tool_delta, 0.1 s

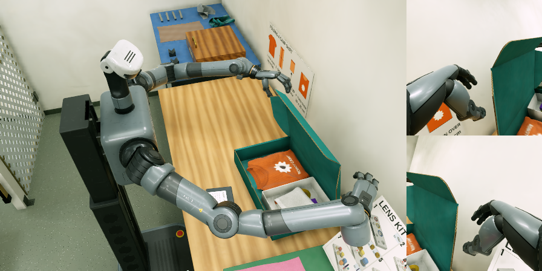R 433 904 673, 12 73 67, 60 -59 53, 57, tips 17 10 124, 27 84 125, 6 84 125, -16 84 121. L 285 904 1200, 46 72 -52, -79 60 14, 59, tips 17 -9 123, 27 -84 125, 6 -84 124, -16 -84 121. Base. Camera 1214, -4 69 72, 100 6 0

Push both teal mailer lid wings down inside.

R500500505500500500501t500500500i500500500m500500500r500500500 L500500505500500500501t500500500i500500500m500501500r500499500
